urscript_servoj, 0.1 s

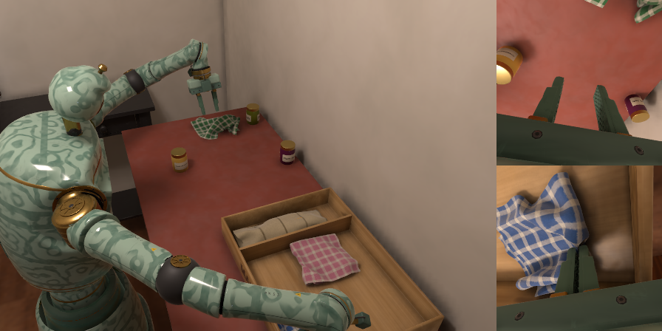R joints 115 61 -114 33 -95 109 -66, 541 -610 40, 7 26 -96, 3 -96 -26, 3. L joints 103 49 -61 89 144 -131 -1, 572 268 174, 9 -26 -96, 100 0 9, 40. Torso joints 198. Base. Camera 239 -1020 906, 28 75 -60, 93 -35 -1
servoj([2.0088, 1.0613, -1.9849, 0.5845, -1.6504, 1.9071, -1.1463]) # right
rq_move(249) # right
servoj([1.7994, 0.8562, -1.0576, 1.5550, 2.5217, -2.2898, -0.0144]) # left
rq_move(162) # left
set_torso([0.198])
set_base([0.000, 0.000, 0.0000])

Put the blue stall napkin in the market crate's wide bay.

servoj([2.0164, 1.0667, -1.9834, 0.5999, -1.6549, 1.8976, -1.1324]) # right
rq_move(255) # right
